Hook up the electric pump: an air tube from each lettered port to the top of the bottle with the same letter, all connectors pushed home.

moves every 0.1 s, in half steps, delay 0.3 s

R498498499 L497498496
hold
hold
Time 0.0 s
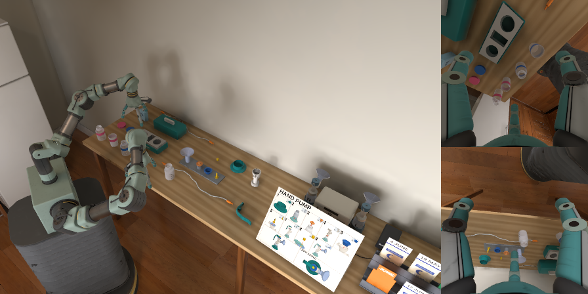C541 R414803540500600500451500587142t500418647i571541647m429541647e416770474 L385803657499600500548500412142t500582647i571459647m429459647e318764641

hold
hold
R497498496
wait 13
B503497506
B511491520
B522483539
L507500499 B532476555
B537472564
B538472564
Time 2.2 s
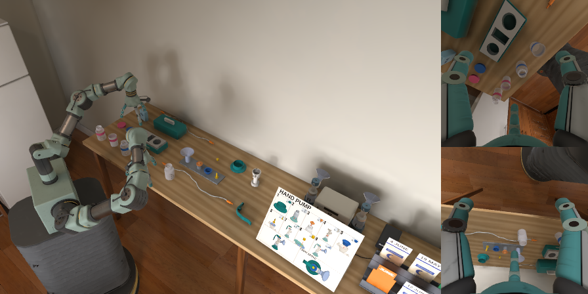C541 R415802543500600500449500586142t500418647i571541647m429541647e419770476 L382802659500600500551500414142t500582647i571459647m429459647e318764641

B532476556
B523483540
B510492520
hold
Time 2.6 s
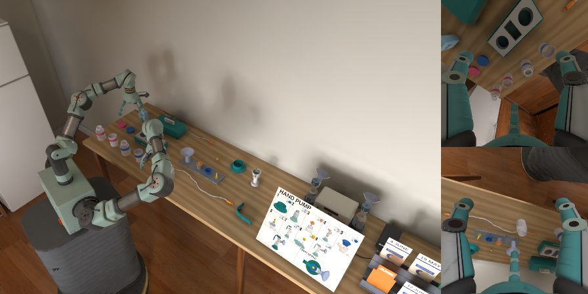C541 R431804560499600500435500576142t500418647i571541647m429541647e442770494 L378803669499600500565501424142t500582647i571459647m429459647e316764640

hold
hold
hold
hold
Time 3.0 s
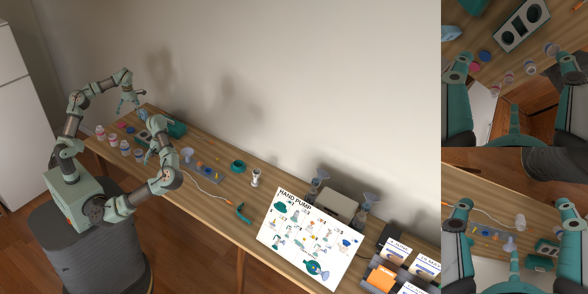C541 R432803565500600500431500572142t500418647i571541647m429541647e451770503 L374802671500600500569500427142t500582647i571459647m429459647e313764640

hold
hold
hold
hold
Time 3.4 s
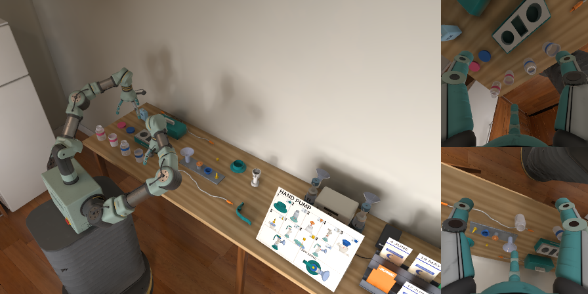C541 R432803566500600500431500572142t500418647i571541647m429541647e451770503 L374803671499600500569501427142t500582647i571459647m429459647e314764640

hold
hold
hold
R521510493500512500500t500507500i494496500m506496500 L513508482500510500500t500492500i493504500m507504500
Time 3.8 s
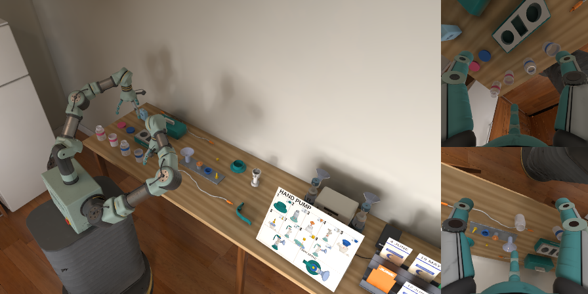C541 R432803565500600500431500572142t500418647i571541647m429541647e451770503 L374802671499600500569500427142t500582647i571459647m429459647e314764640

R546524487500524500500t500512500i490494500m510494500 L528522465498522499500t500488500i489506500m511506500
R580542481500540500500t500511500i490494500m510494500 L550538442496538498500t500489500i490506500m510506500
R602552478500548500500t500509499i491495499m509495499 L567550430496546498500t500492500i491505500m509505500
R613558477500554500500t500506500i491495500m509495500 L575556423495552497500t500494500i490506500m510506500
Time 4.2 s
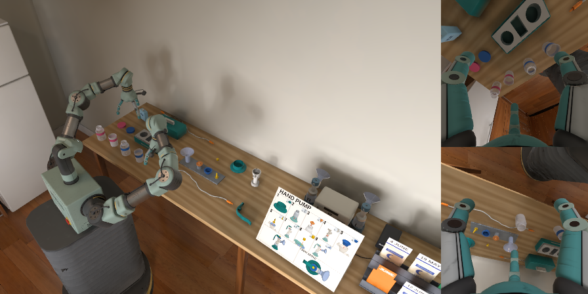C541 R433804565500600500433500574138t500423647i567538647m433538647e451770503 L375803670499600500567500426138t500577647i567461647m433462647e314764640

R616560476501558498500t500505500i490495500m510495500 L576558421495554496500t500495500i490506500m510506500
R616560476501558498500t500505500i490494500m510494500 L574558421494554495500t500494500i491505500m509505500
R616560476501558498500t500507500i490494500m510494500 L573558420496554494500t500493500i490506500m510506500
R616560476500558500500t500508500i490494500m510494500 L574558421496554494500t500492500i490506500m510506500
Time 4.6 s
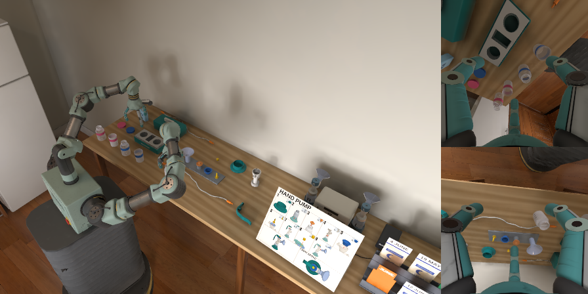C541 R450813562499600500456500590111t500434647i555531647m445531647e455776497 L386812659500600498545498411111t500566647i554469647m446469647e318768641

R616560476500558500500t500508500i490494498m510494498 L574558421496554494500t500492500i490506499m510506499
R616560476501558498500t500508500i490494494m510494494 L573558422495552493500t500492500i490506494m510506494
R615558478499556497500t500509500i490494490m510494490 L573558422495552493500t500491499i490506489m510506489
R615558478499556497500t500509500i489494488m511494488 L573560424496552494500t500492500i489506488m511506488
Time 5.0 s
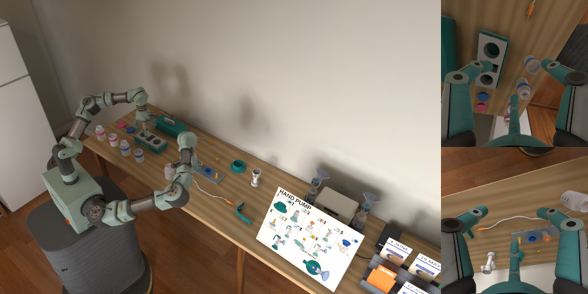C541 R470823558499600500489500599087t500443647i542524647m458524647e459784492 L399822646502600495515495401087t500557647i542476647m458476647e326773642

R615558478499556497500t500512494i490494491m510494491 L573562424496552494500t500489494i490505491m510505491
R613564477501556498500t500512490i492495496m508495496 L570566425496550494500t500488491i492505496m508505496
R610564480501554498500t500512488i498499499m502499499 L568568429497548492500t500488488i498501498m502501498
R593564483501544498500t500511491i497499500m503499500 L557566439497540492500t500488491i497502500m503502500
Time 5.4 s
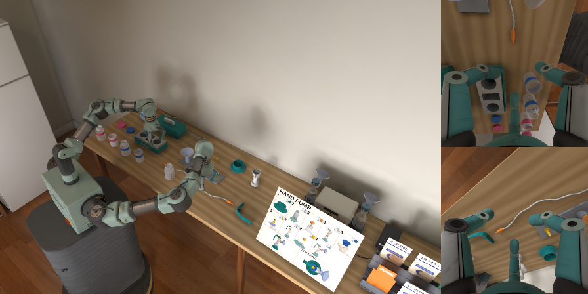C541 R490834555499600500522500598058t500454647i528516635m472516635e461791492 L412832633503600492484492402058t500546646i528484635m472484635e337779640

R573558487499534497500t500509495i498499500m502499500 L543562452499532493500t500491495i498501500m502501500
R545550491499522497500t500506499i499500500m501500500 L526552470498520495500t500494499i499500500m501500500
R525540494501514498500t500501502i491494495m509494495 L513544482499514497500t500499501i491505495m509505495
R508524497t500493502i499500500m501500500 L504526491t500506501i499500500m501500500
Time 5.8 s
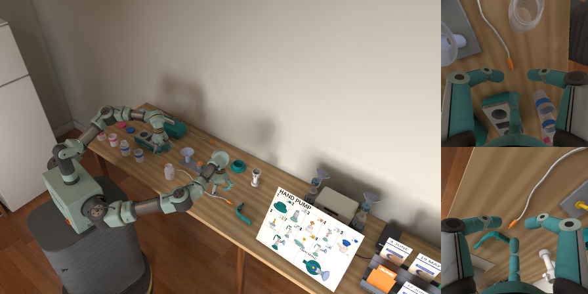C541 R509845551499600500550500587039t500470633i523513633m477513633e462798498 L423844621504599489458492410039t500530634i523487633m477487633e349786636

Rt500501499 L500512496t500498499m499500501
R496500498i504502502
Rm498501501 Li502499501
hold
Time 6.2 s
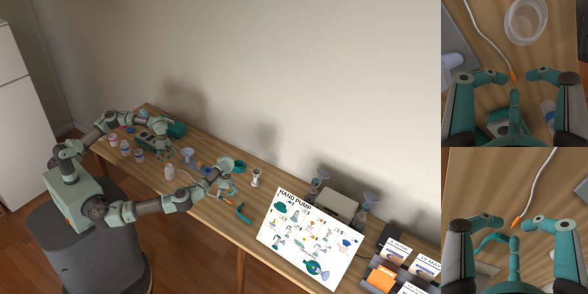C541 R514852550500600500556500583033t500470635i519511631m481511631e463803501 L426851618504599488451492413033t500530634i519489631m481489631e353791635

Rt500501500
hold
R494496499
R491494500 L494496499
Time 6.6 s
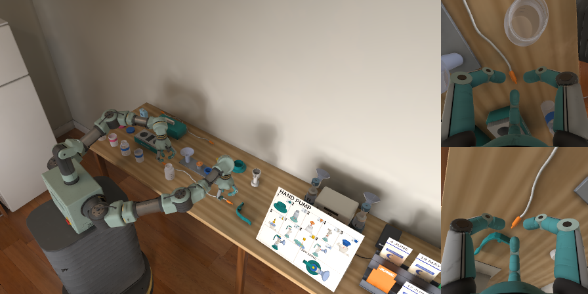C541 R514852550500600500556500583034t500474633i522512633m479513633e463803501 L426851618504599488451492413033t500525633i521487633m479488633e353791635

hold
hold
L496496500
hold
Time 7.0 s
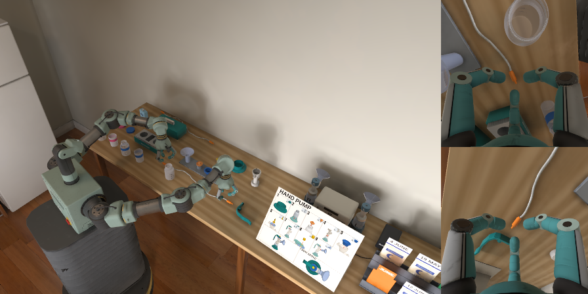C541 R513852550500600500556500583034t500475633i522512633m479513633e463803501 L426851618504599488451492413033t500525633i521487633m479488633e353791635

hold
R501514507498502499500 L502516505
R506532514498504499500 L506534510
R511554523498506499500 L510558516
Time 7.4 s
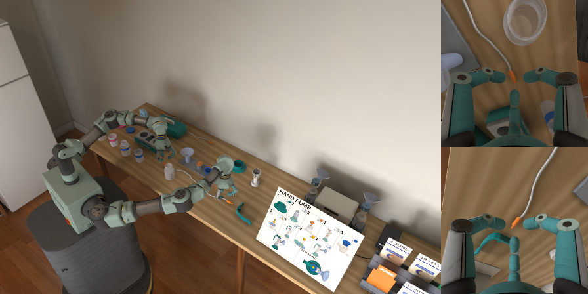C541 R513852550500600500556500583034t500475633i522512633m479513633e463803501 L426851618504599488451492413033t500525633i521487633m479488633e353791635

R514564527500506500500 L514568518
R508564520500506500500 L509566513
R504554511 L504554506
R499540502 L497540501
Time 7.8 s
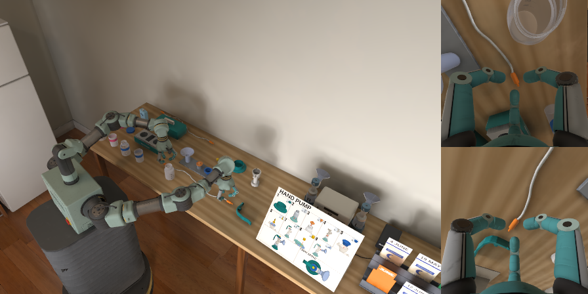C541 R515858553500600500558500581034t500475633i522512633m479513633e463805505 L427857620504599488451492413033t500525633i521487633m479488633e354794636

R496528498 L496528498
L496516500
R494506499 L497506501
L497500501
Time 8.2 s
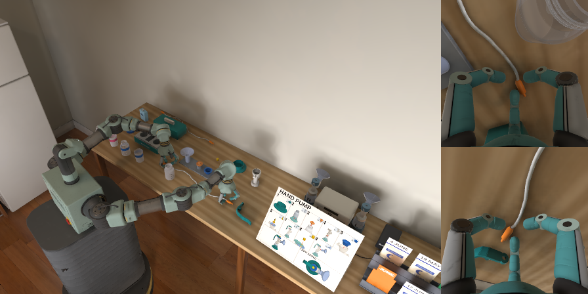C541 R517867555500600499560501580034t500475633i522512633m479513633e462811509 L429867621504599488451492413033t500525633i521487633m479488633e356801636

hold
hold
Rt500504500i496498500m504498500 Lt500496500i496502500m504502500
Rt500505500m504497500 Lt500495500i496503500
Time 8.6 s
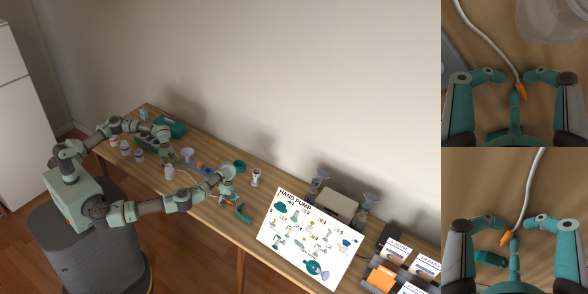C541 R517869555500600500560500580034t500475633i522512633m479513633e462813509 L429869621504599488451492413033t500525633i521487633m479488633e356802636

Ri496498500m504497500 Li496503500m504502500
Rt500504500i496498500m505497500 Lt500496500i496503500m504503500
Rt500503500i496498500m505497500 Lt500497500i496503500m504503500
Rt500503500i496498500m505497500 Lt500497500i495503500m504503500
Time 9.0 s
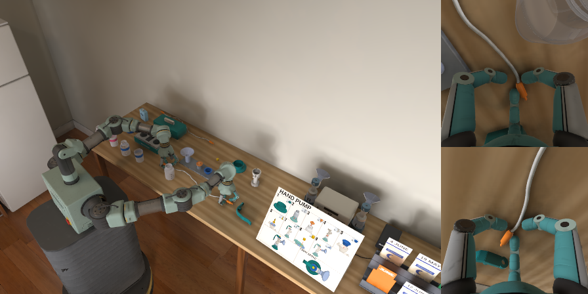C541 R517869555500600500560500580026t500479633i519511633m482511633e462813509 L429869621504599488451492413026t500521633i518489633m482489633e356802636

Rt500504500i496497500m505497500 Lt500496500i495502500m505502500
Rt500504500i496497500m505497500 Lt500496500i495502500m505502500
Rt500504500i496497500m505497500 Lt500496500i495503500m505502500
Rt500499500i495498500m505497499 Lt500495500i495503500m505503500
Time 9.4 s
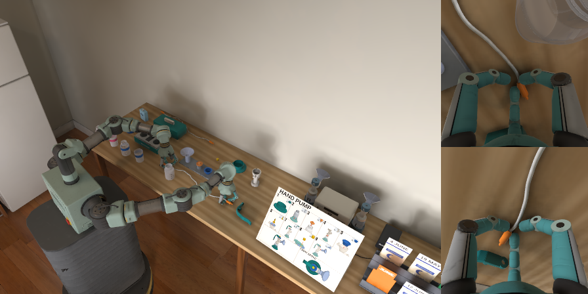C541 R517869555500600500560500580016t500483633i514508633m487507633e462813509 L429869621504599488451492413016t500517633i513493633m486492633e356802636

Ri495498500m505497499 Lt500495500i495503500m505503500
Ri495497499m505497499 Lt500500499i495503499m505504499
Ri495497500m504497500 Li495503499m505504499
Ri495497500m505497500 Li495503499m505505499
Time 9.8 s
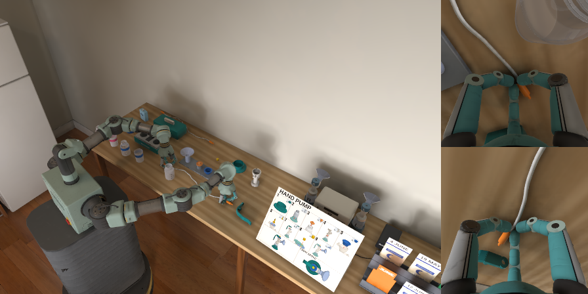C541 R517869555500600500560500580007t500485633i510505633m493505633e462813509 L429869621504599488451492413005t500513634i508495633m492494633e356802636

Ri494497499m505497499 Li494503499m506504499
Ri494497499 Lm506504498
Rt500509495i488494490m512494490 Lt500494497i492502494m507504494
Rt500517489i480490479m520490479
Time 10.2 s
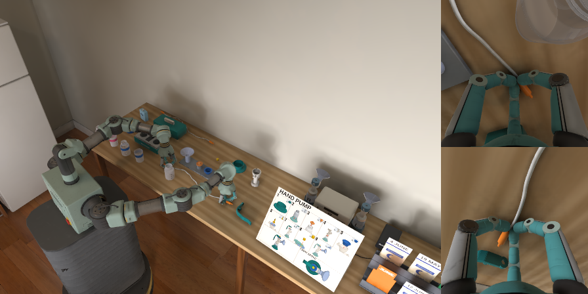C541 R517869555500600500560500580003t500483633i506503635m495502634e462813509 L429869621504599488451492413003t500515633i506498634m494496635e356802636

Rt500518487i477489475m523489475 Li492502494
Rt500514491i481491482m519491482
R494494499t500513492m519491483 L497496501
R494484499 L498486499
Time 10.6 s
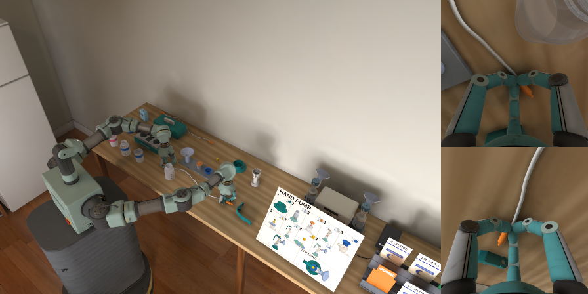C541 R517869555500600500560500580001t500486632i506501634m495500634e462813509 L429869621504599488451492413001t500513633i505499634m495496634e356802636

R491470500 L501472498
R487452505 L502454496m507505494
R482438509501498498500 L502438496t500495497
R471428519504492497500 L501424498498498495500t500494497i491502494m508506494
